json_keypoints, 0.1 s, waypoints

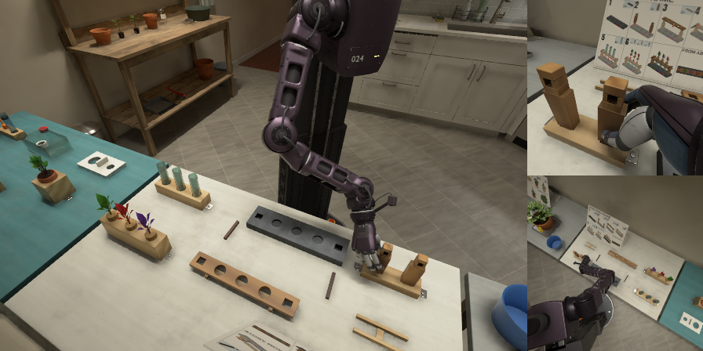R 497 -106 67, 40 39 -83, 69 -72 0, 19, tips 13 25 104, 20 56 105, 5 56 105, -8 34 55, -18 33 49. Base. Camera 774 -529 724, -71 24 -66, 33 95 0
{"arm": {"points": [449.0, -152.6, 166.0, 484.1, -92.0, 66.7, 510.9, -120.0, 66.7], "thumb": [13.1, 24.7, 104.0], "index": [19.8, 56.0, 105.0], "middle": [5.2, 56.2, 104.8], "ring": [-8.3, 33.6, 54.9], "little": [-18.2, 33.2, 49.4]}, "base": [0.0, 0.0, 0.000]}

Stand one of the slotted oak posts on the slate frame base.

{"arm": {"points": [449.2, -153.6, 175.7, 489.9, -98.3, 76.7, 505.1, -113.6, 76.7], "thumb": [13.6, 35.3, 101.0], "index": [18.7, 49.5, 104.1], "middle": [5.2, 51.4, 103.5], "ring": [-8.2, 33.5, 51.0], "little": [-17.7, 33.2, 45.8]}, "base": [0.2, 0.3, 0.001]}
